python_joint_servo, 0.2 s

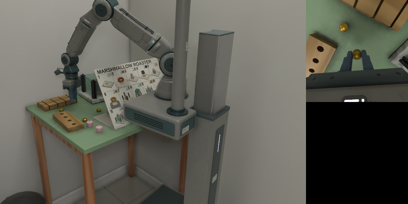R joints -29 48 -12 96 15 37 -15, 566 197 66, 0 1 -100, 41 -91 -1, 22. Torso joints 592. Base. Camera -640 1029 617, 57 -73 -37, -78 -62 2
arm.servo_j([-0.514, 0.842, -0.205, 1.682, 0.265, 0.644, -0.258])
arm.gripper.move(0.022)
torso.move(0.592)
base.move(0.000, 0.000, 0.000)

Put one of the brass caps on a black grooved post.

arm.servo_j([-0.491, 0.740, -0.229, 1.704, 0.240, 0.727, -0.282])
arm.gripper.move(0.000)
